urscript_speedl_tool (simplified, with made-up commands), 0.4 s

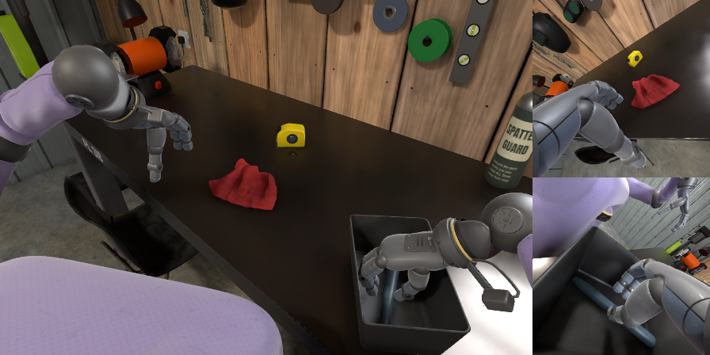R 168 446 302, -10 99 4, -92 -11 38, 25, tips 17 20 106, 26 60 107, 7 60 107. L -183 302 476, 0 100 0, -25 0 -97, 83, tips 17 11 104, 26 -92 107, 7 -92 107. Camera 1382, -3 59 80, 100 4 0

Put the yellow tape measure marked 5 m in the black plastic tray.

right: speedl(in_tool([-0.005, 0.024, -0.176, -0.03, -0.07, 0.20]), a=5)
right: rq_move(33)
right: set_thumb([0.000, -0.043, 0.000])
right: set_index([0.000, 0.044, 0.000])
right: set_middle([0.000, 0.041, 0.000])
left: speedl(in_tool([0.000, 0.000, 0.000, 0.00, 0.00, 0.00]), a=5)
left: rq_move(0)
left: set_thumb([0.000, 0.000, 0.000])
left: set_index([0.000, 0.000, 0.000])
left: set_middle([0.000, 0.000, 0.000])
